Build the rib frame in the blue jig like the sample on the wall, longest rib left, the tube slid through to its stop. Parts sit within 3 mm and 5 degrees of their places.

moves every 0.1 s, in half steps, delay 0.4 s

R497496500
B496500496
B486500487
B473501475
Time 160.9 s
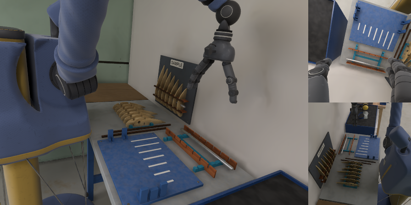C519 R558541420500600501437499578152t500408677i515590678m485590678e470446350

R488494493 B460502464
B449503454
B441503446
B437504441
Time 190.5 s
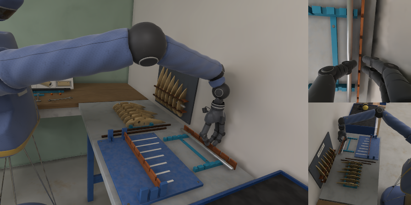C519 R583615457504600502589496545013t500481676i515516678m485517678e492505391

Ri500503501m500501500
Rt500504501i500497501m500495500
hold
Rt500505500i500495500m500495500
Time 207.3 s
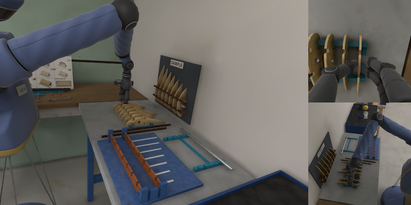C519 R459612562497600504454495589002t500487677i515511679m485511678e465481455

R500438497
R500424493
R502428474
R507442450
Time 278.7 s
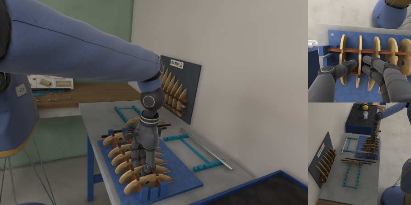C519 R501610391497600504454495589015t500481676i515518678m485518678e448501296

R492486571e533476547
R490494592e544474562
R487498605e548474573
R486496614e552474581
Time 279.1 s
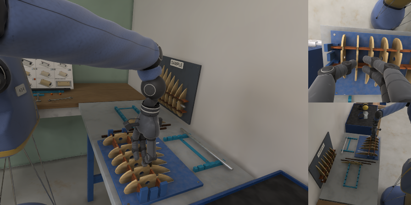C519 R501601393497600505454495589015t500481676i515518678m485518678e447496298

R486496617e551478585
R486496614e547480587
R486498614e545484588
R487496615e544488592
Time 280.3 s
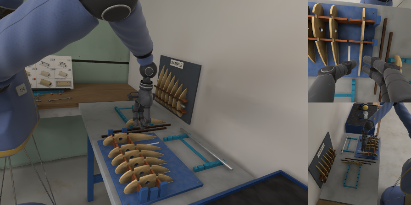C519 R494600459497600503454496589015t500481676i515518678m485518678e474479354

R488500598e512506588
R488506580
R489512562
R494520535
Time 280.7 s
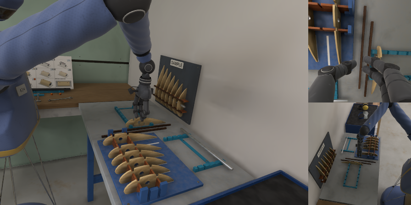C519 R493600480497600503454496589015t500481676i515518678m485518678e479478376

R495522516
R499512504
hold
R497498500
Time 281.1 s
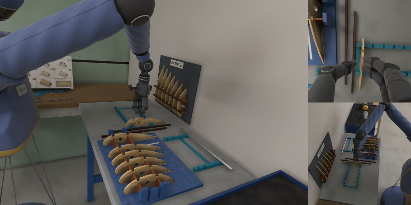C519 R491601499497600503454496589015t500481676i515518678m485518678e481479392

hold
hold
hold
hold
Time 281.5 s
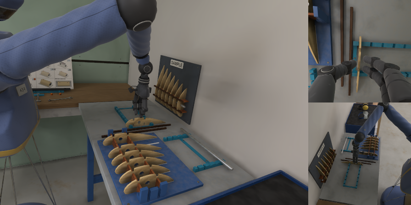C519 R490604502497600504454495589015t500481676i515518678m485518678e482482394

hold
hold
R497498500
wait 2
R499506502498502499500
R499512502
R499516502
R497516500
R497518500
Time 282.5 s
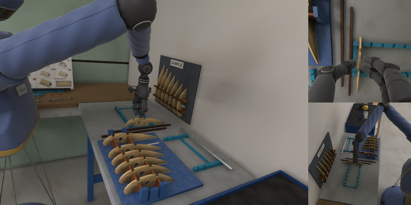C519 R490605502497600504454495589015t500481676i515518678m485518678e482482394

R496518502e504510508
R496516502
R496512502
hold
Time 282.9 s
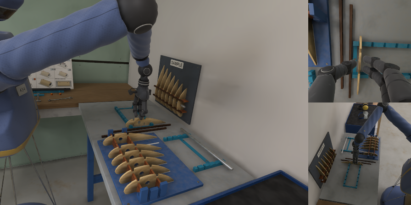C519 R490608502498600504455496589015t500481676i515518678m485518678e483484395

R499500502
hold
hold
Rt500504500i500496500m500495500
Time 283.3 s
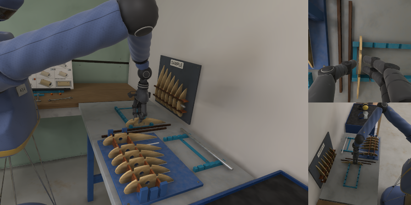C519 R490612502498600503455496589015t500481676i515518678m485518678e484485396

Ri500495500
Rt500505500i500495500m500495500
Rt500505500i500495500m500494500
Rt500504500i500495500m500494500
Rt500502500i500495500m500498500
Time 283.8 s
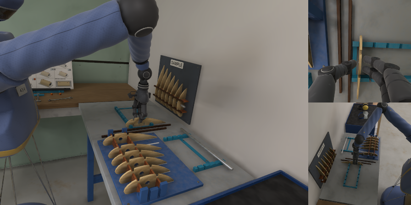C519 R490612502498600504455496589015t500481676i515518678m485518678e484485396

Ri500499500m500498499
Rt500510496i500494497m500492496
Rt500518491i500488493m500485493
Rt500523488i500483491m500481491
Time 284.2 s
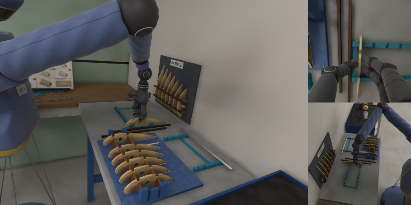C519 R490612502498600504455496589004t500486677i515513678m485512679e484485396

R497494500
R497480500
R497460500i500484493
R496436499
R495424494e478460486
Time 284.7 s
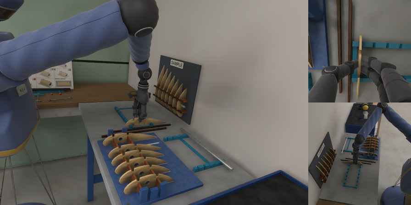C519 R490612502498600504455496589000t500488676i515511677m485511678e484485396

R492428474e478460469
R490442453e481470449
R485466429e486486428
R483484415e489496417
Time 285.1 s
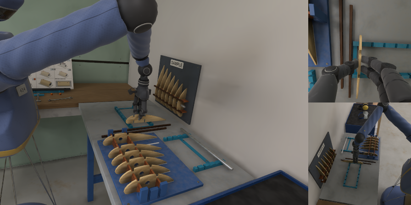C519 R490605502498600504455496589000t500488676i515511677m485511678e482482394

R481494401e488502404
R480496393e484504397
R478498389e481508391
R478496389e476510391
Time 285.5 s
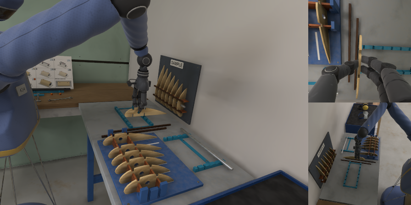C519 R489594492498600504455496589000t500488676i515511677m485511678e478475384

R476498388e472514390
R476498391e466516391
R479498397e465518399
R482500410e468520412
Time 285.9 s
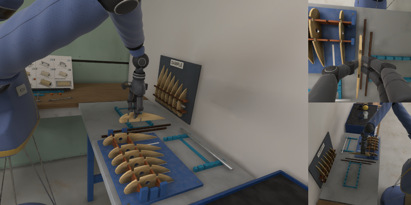C519 R485593473498600504455496589000t500488676i515511677m485511678e474475362

R483510428e477522431
R486522448
R491526471
R496524489
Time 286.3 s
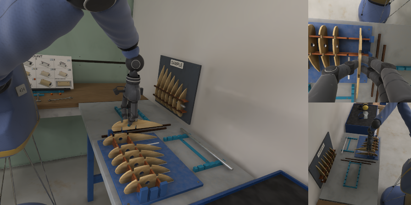C519 R481593447498600504455495589000t500488676i515511677m485511678e467478339

R497514500
hold
hold
hold
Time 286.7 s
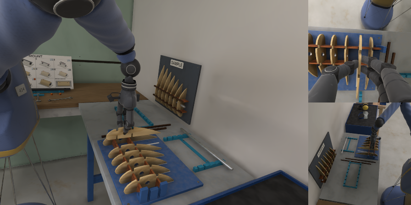C519 R478597435498600504455495589000t500488676i515511677m485511678e463482328

hold
hold
hold
hold
